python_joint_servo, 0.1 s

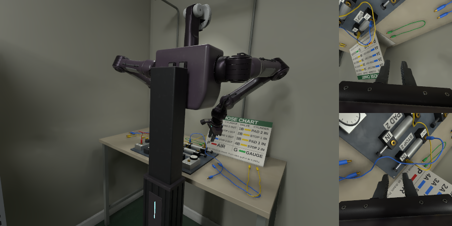R joints 98 21 -138 129 -24 -43 31, 336 -12 1008, 37 35 -86, 50 70 50, 30. L joints 51 106 -75 121 -24 18 66, 431 348 1129, 50 -50 -71, 71 71 1, 24. Torso joints 913. Base. Camera -677 -467 1339, 77 62 -16, 63 -78 4
right.servo_j([1.702, 0.367, -2.401, 2.252, -0.420, -0.759, 0.543])
right.gripper.move(0.030)
left.servo_j([0.885, 1.853, -1.313, 2.106, -0.422, 0.314, 1.145])
left.gripper.move(0.024)
torso.move(0.913)
base.move(0.000, 0.000, 0.000)

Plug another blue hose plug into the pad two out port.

right.servo_j([1.695, 0.552, -2.463, 2.316, -0.312, -0.735, -0.022])
left.servo_j([0.884, 1.853, -1.316, 2.103, -0.420, 0.315, 1.143])
